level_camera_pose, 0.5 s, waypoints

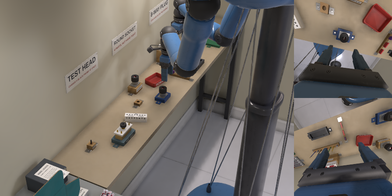R 173 1120 2187, 0 100 0, -57 0 -82, 94. L 104 1177 1954, 0 100 0, 40 0 92, 63. Base. Camera 1321, 0 56 83, 100 0 0
R543780797500600500443500418094 L526794739500600500540500592063 B500500500

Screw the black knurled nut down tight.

L526794738501600500539500592063
